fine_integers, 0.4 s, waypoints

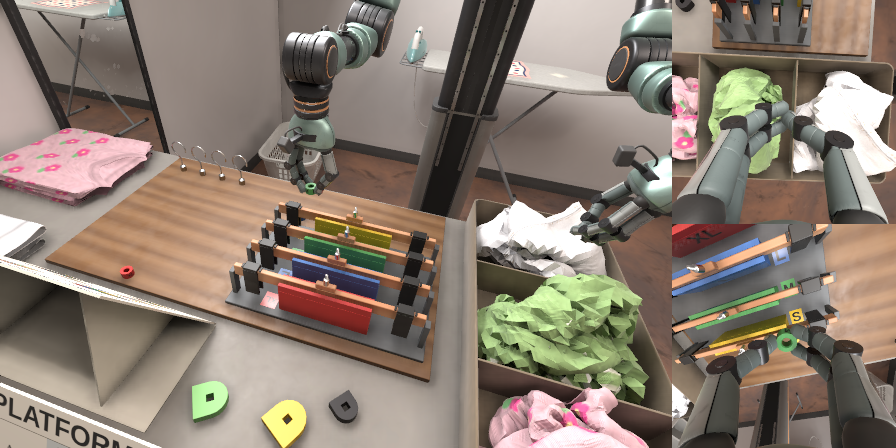R 576 -295 1004, 0 3 -100, -24 -97 -3, 12, tips 0 -15 146, 12 15 147, -12 14 146. L 587 181 1046, 1 -42 -91, -100 0 -1, 0, tips 0 6 144, 12 -3 146, -12 -3 146. Base. Camera 1125 -104 1397, -74 -18 -64, -29 95 6
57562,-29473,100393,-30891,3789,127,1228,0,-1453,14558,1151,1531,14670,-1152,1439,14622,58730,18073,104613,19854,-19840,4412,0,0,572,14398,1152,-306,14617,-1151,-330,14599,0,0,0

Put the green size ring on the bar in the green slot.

61157,-21828,102499,-31154,3959,-283,24,0,-522,14225,1151,769,14401,-1151,743,14400,58647,18044,104662,19947,-19710,4313,0,0,541,14352,1152,-301,14588,-1152,-308,14573,-6,12,0
